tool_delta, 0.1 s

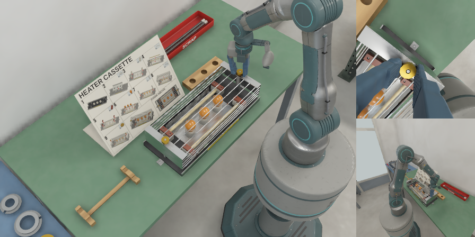R 251 1219 1097, 12 99 -3, 94 -12 -31, 28. Base. Camera 1347, -1 82 58, 100 2 0

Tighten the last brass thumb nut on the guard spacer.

R493497501501492563491 B500500500
